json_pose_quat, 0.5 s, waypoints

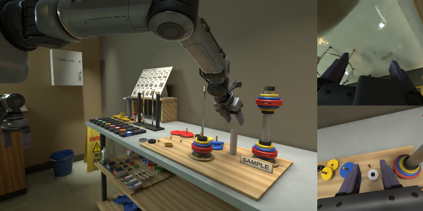R 382 -821 164, 54 -46 -71, -65 -76 0, 44. L 278 160 22, 0 0 -100, 0 -100 0, 94. Base. Camera -391 -611 309, 98 15 -12, 16 -99 1
{"right": {"position": [0.382, -0.821, 0.164], "rotation": [0.133, 0.866, -0.321, 0.360], "gripper": 0.044}, "left": {"position": [0.278, 0.160, 0.022], "rotation": [0.000, -1.000, 0.000, 0.000], "gripper": 0.094}, "base": [0.000, 0.000, 0.000]}

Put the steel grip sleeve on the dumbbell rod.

{"right": {"position": [0.381, -0.821, 0.060]}}
